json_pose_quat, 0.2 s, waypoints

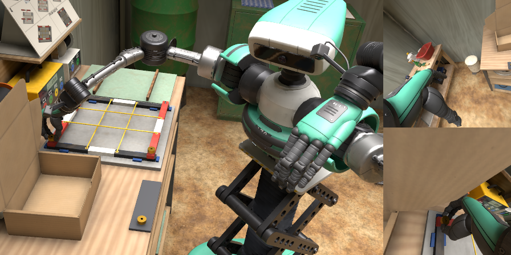R 602 -454 920, 0 0 -100, 44 -90 0, 16, tips 15 33 124, 24 64 125, 6 63 124, -10 42 56, -22 42 51. L 413 323 1268, 0 0 -100, -100 0 0, 96, tips 15 12 123, 21 -106 124, 4 -106 125, -13 -107 122, -28 -104 102. Base. Camera 933 633 1701, -54 -64 -55, -80 59 9
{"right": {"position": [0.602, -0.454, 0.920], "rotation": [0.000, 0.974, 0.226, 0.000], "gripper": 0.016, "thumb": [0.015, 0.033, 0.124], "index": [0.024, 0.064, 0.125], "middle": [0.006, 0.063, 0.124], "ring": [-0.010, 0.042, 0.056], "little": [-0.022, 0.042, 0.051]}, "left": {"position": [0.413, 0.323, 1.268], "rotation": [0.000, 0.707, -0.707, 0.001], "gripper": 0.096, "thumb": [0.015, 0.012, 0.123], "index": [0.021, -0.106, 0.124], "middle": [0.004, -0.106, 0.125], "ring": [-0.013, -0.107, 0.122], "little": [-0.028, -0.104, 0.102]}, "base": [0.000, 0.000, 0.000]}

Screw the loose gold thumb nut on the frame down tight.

{"right": {"position": [0.602, -0.454, 0.921], "rotation": [0.002, 0.973, 0.232, -0.002], "gripper": 0.002, "thumb": [0.015, 0.037, 0.122], "index": [0.023, 0.061, 0.124], "middle": [0.006, 0.061, 0.123]}}
